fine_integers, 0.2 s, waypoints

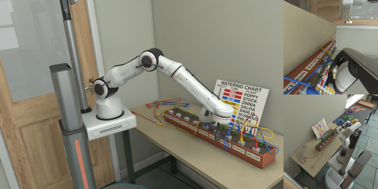R 570 -348 931, 76 28 -58, -34 94 0, 0, tips 24 52 155, 26 79 158, 9 64 89, -14 62 78, -31 60 72. Base. Camera -261 -1296 1558, 36 87 -33, 90 -41 -10
57004,-34783,93091,-3814,21631,1999,0,2385,5232,15539,2591,7895,15778,931,6382,8873,-1413,6184,7848,-3130,5972,7164,0,0,0

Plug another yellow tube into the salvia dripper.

57047,-34794,91682,-3810,21629,2005,35,2585,6133,15139,2791,6995,15278,928,6381,8886,-1513,6184,7948,-3113,5975,7168,2,7,4
